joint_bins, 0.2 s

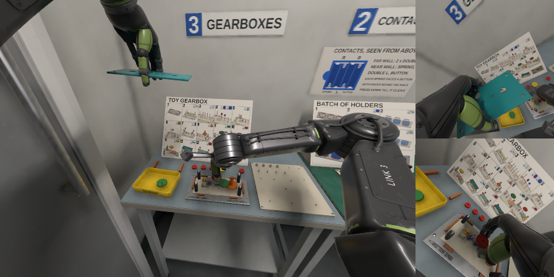R joints 114 55 -110 126 62 -85 95, 458 -241 55, 3 -3 -100, 92 -39 4, 27, tips 15 26 124, 24 68 125, 7 69 125, -10 42 56, -22 42 51. L joints 132 -11 -80 28 98 -91 20, 525 -85 394, -1 0 -100, -90 43 1, 76, tips 15 -2 125, 21 -94 126, 4 -93 125, -12 -92 121, -28 -97 106. Torso joints 259. Base. Camera 104 -41 446, 79 -37 -50, -42 -91 0

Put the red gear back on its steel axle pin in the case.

126 128 127 128 125 129 129 34 128 128 128 128 128 128 128 128 128 128 128 128 128 128 128 128 128 128 128 128 128 128 161 128 128 128 128 128 128 128 128 128 128 128 128 128 128 128 128 128 128 128
